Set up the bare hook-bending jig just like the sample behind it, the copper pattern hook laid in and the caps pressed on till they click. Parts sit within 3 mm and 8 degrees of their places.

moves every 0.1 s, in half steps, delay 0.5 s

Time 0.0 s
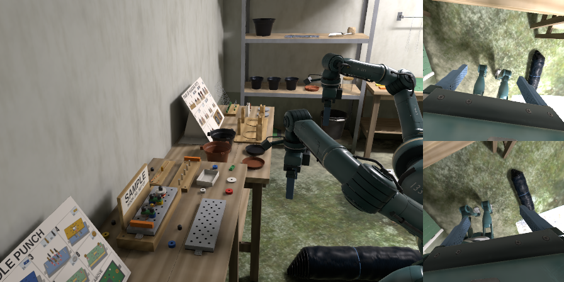C523 R607607559499600500532500595110e677575570 L558631476500600501532499595110e579588404

hold
R500496500 L500496500
R500488500e500488500 L500488500e500488500
R500476500e500474500 L500476500e500474500
R500464500e500462500 L500464500e500462500
R500454500e500456498 L500454500e500458500
R500444500e498454496 L500444500e502454502
R500450500e498456498 L500450500e502456502
R500458500e500458500 L500458500e500458500
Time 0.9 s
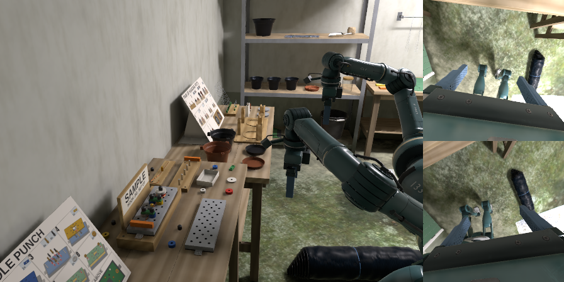C523 R607604559499600500532500595110e677573570 L558628476500600500532499595110e579585404

R500460500e500458500 L500462500e500458500
R500460500e500460500 L500460500e500458500
R500462500e500460502 L500460500e500460500
R500460500e500460502 L500460500e500460500
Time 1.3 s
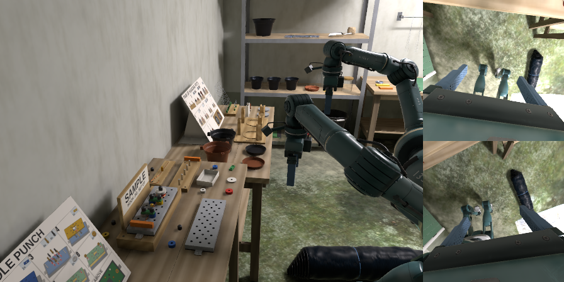C523 R607593559499600500532500595110e677563569 L558617476500600501532499595110e579576405

R500460500e500460500 L500460500e500460500
R500458500e500458500 L500458500e500460500
R500460500e500458500 L500460500e500458500
R500460500e500458500 L500460500e500458500
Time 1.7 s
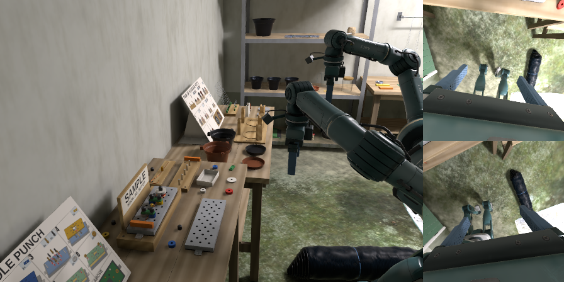C523 R607584559499600500532500595110e677554569 L558608476500600500532499595110e579567405

R500458500e500458500 L500458500e500458500
R500458500e500458500 L500458500e500458500
R500460500e500458500 L500460500e500460500
R500468500e502462504 L500468500e498462498
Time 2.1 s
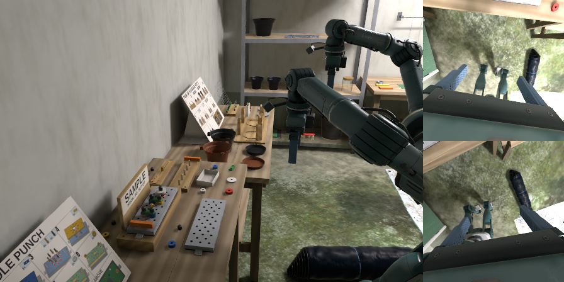C523 R607575559499600500532500595110e677545570 L558599476500600500532500595110e579558405

R500480500e502472504 L500480500e496472498
Le498486498
hold
hold
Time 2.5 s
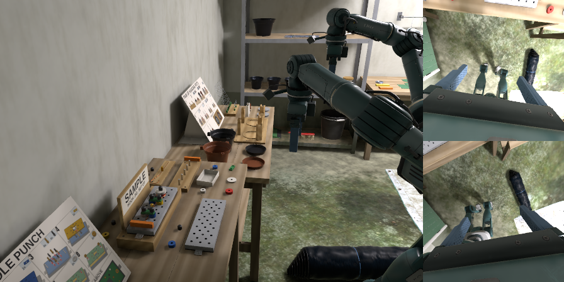C523 R607566559499600500532500595110e677536569 L558590476500600500532499595110e579549405

hold
hold
hold
R500498498498502502500
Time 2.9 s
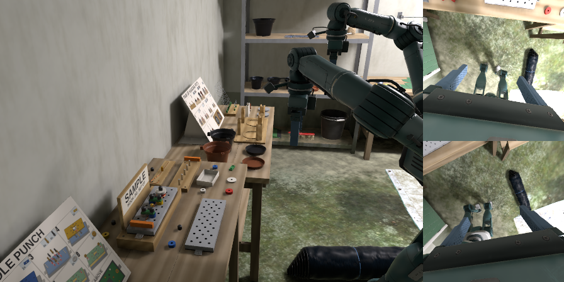C523 R607564559499600500532500595110e677533570 L558588476500600500532499595110e579545404

R498500496494508504500
R498500494490512508500
R496500492488516510500e518504503
R496500488484522511500e524502501
R494498486478528513500e528506505
R493494484471532515500e532510509
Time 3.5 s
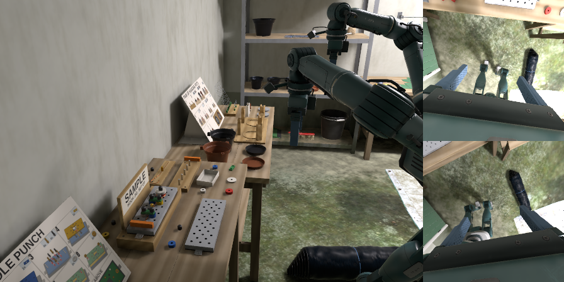C523 R607564558498600498534503594110e678533571 L558588476500600501532499595110e579545404

R491492480467536517500e536514509
R489486478461540517500e538516509
R487480476453546516500e542520511
R485472475445548516500e542524513
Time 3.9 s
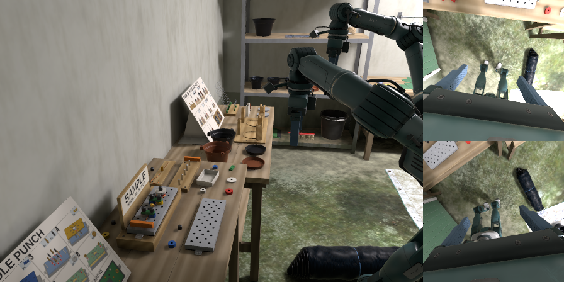C523 R606564556488598487548517586110e682534571 L558588476500600501532499595110e579545404

R483466477437550514500e544530513
R483456479430552510500e544532513
R483446483422554505500e544536515
R482438491414552501500e542542515
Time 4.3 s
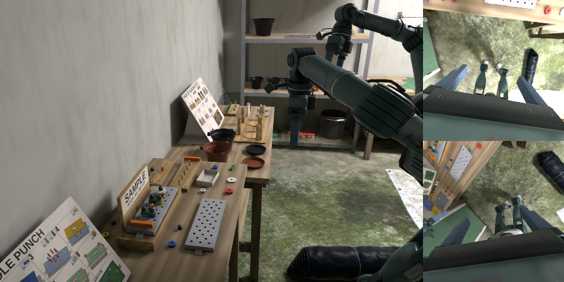C523 R604561551470589465566546559110e690537574 L558588476500600501532499595110e579545404

R484432501404550499500e539548517
R486426512394546492500e537552517
R489426524386540488500e531554519
R491430536380532484500e525556519
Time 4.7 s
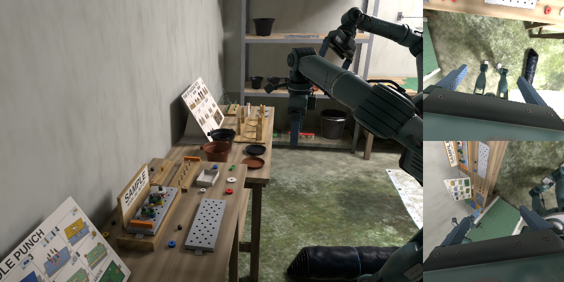C523 R600554547449566444574566510110e700544577 L558588476500600500532499595110e579545404

R490438548373526480500e519562521
R488452560367518476500
R484466565363510471500
R480486567361502467500
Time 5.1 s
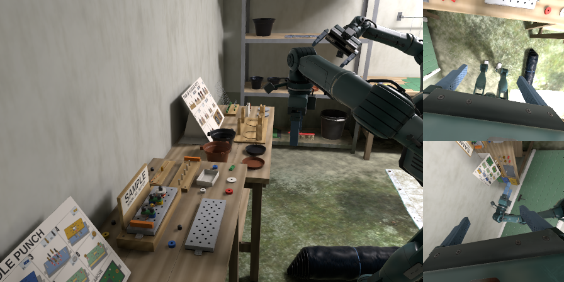C523 R597539547429522433568542441110e707554580 L558588476500600501532499595110e579545404

R474510563359494465500e489562522
R466534553359488463500e481566523
R459558537359484459500
R449582518357480453500
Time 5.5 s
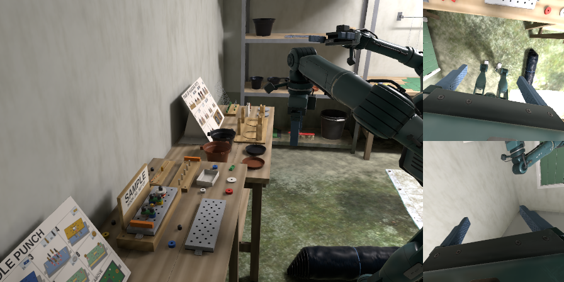C523 R595527558418476448557460428110e710567584 L558588476500600501532499595110e579545404

R442604496362478447500
R437622478378480442500
R439628464404482441500e439536518
R444626448428480440500e436530514 Le500496498
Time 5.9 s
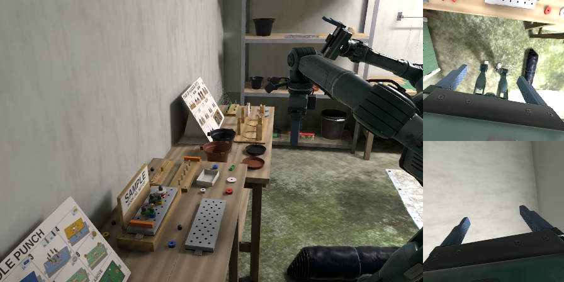C523 R587532571409463480533408520110e707580589 L558588476500600500532500595110e579546404

R450634436442478434500e428524512
R460642433450482426500e428518510
R478640443463490423500e434506506
R495630458474498425500e438494502
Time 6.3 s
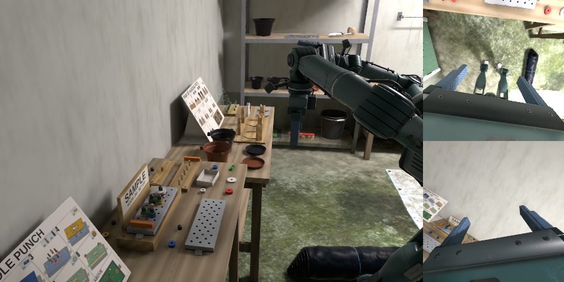C523 R576553568402487488496448585110e696590593 L558588476500600500532499595110e579545404

R509616470484504429500e446488500
R519600479492508432500e446484498
R529590485498510434500e450478496 Le500498500
R536576491504510440500e456474495 Le500500502
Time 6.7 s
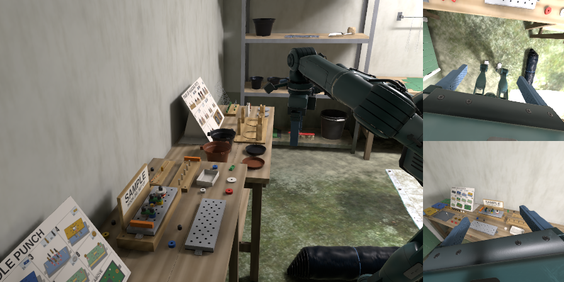C523 R566582555409530472469497595110e681593594 L558588476500600500532500595110e579545404

R540564497508512444500e460472493
R542550505510514448500e464470493
R544540509512514454500e470474493
R542530513513512458500e474474493
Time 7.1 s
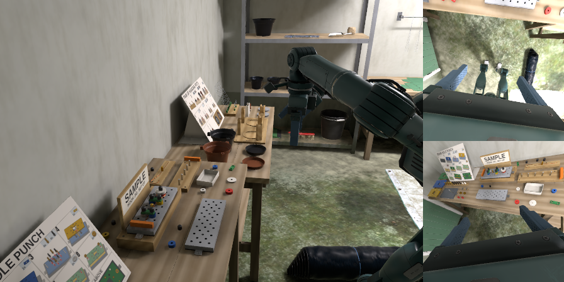C523 R568606548434569469478521595110e670590594 L558588476500600500532499595110e579545404

R540522515515512462500e472476491
R535512517515512468500e478474491
R532508515513510472500e484478493
R526504515511508478500e486482494
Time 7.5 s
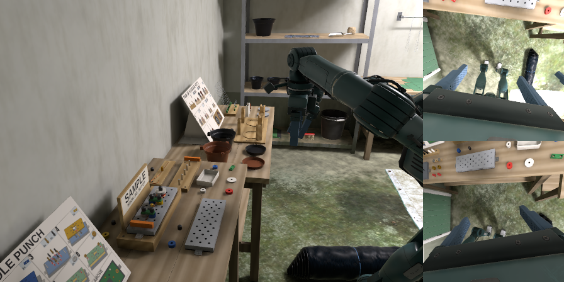C523 R577619549464591480496520598110e662584592 L558588476500600500532499595110e579545404

R522502513511508482500e486486494
R516500509508506486500e492488496
R510500506504504492500
R506500504502502496500
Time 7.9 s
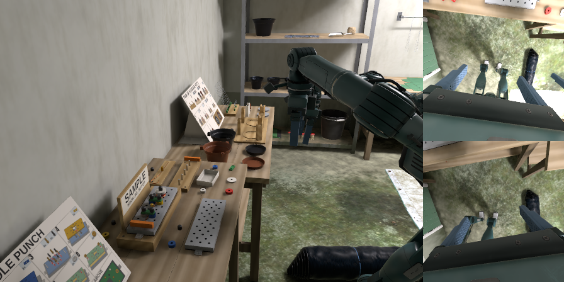C523 R585623552487599492508509599110e658579591 L558588476500600500532499595110e579545404

R502500502
hold
hold
hold
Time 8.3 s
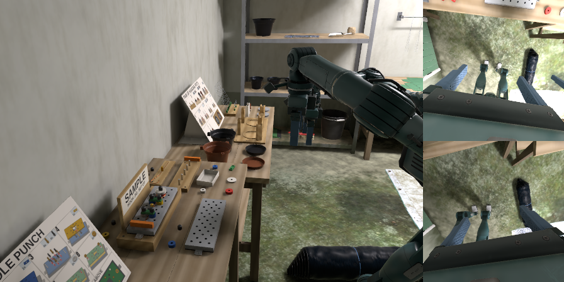C523 R589624555499600499514501599110e656576590 L558588476500600500532499595110e579545404

B504500501
B511499502
B520497503
B528496504
B536496506
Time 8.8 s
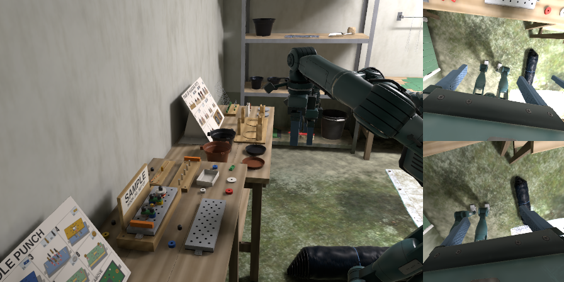C523 R589624555500600500515500599110e656576590 L558588476500600500532499595110e579545404

B544495507
B551494508
B556493509
B561493511
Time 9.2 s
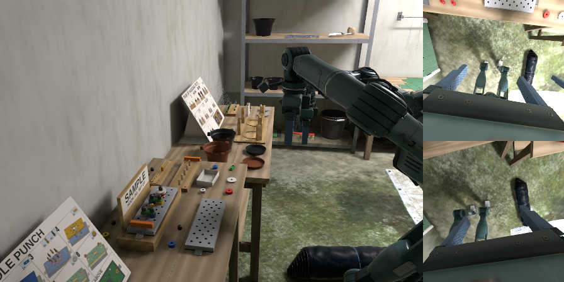C523 R582624558500600500514500599110e648576593 L551588478500600501531499595110e573545407

B565493511
B568493511
B570492511
B570492512
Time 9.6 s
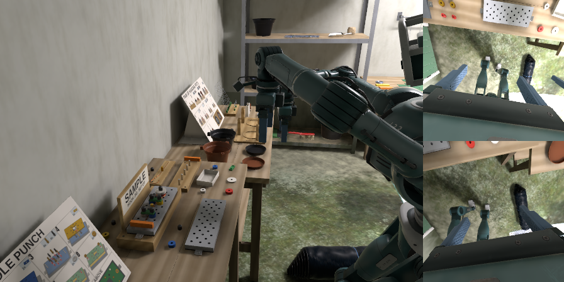C523 R557624566500600500511500599110e626576601 L528588485500600500529499596110e555545413

B571492512
B569492512
B566492511
B563493510
